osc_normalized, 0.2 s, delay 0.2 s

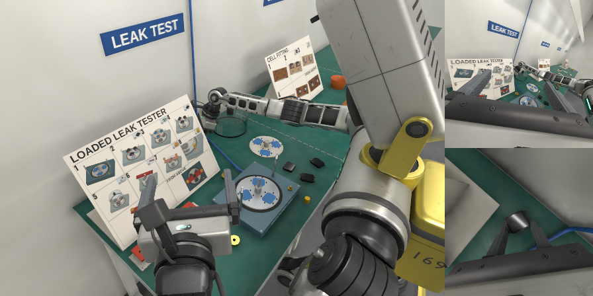R 655 -242 18, 30 30 -91, 71 -71 0, 47. L 310 238 392, 57 -82 -7, -81 -57 8, 110. Base. Camera 116 467 708, 39 -66 -64, -85 -52 1

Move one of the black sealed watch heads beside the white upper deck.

[-0.030, -0.009, 0.093, 0.000, 0.002, 0.009, 0.34, 0.000, 0.000, 0.000, 0.000, 0.000, 0.000, -1.00, 0.000, 0.000, 0.000]
